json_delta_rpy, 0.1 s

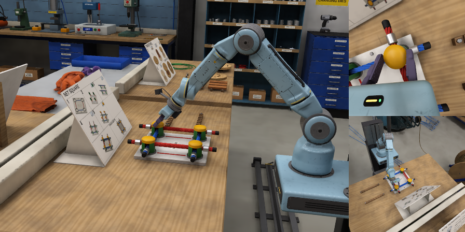R 674 -129 75, 60 -10 -79, -16 -99 -1, 51. Camera 388 1427 616, 14 -94 -31, -99 -16 4

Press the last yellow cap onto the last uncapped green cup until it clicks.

{"arm": {"position": {"x": -0.1, "y": -0.5, "z": 0.5}, "rotation": {"roll": 0.2, "pitch": -0.2, "yaw": 0.0}, "grip": 0.97}}
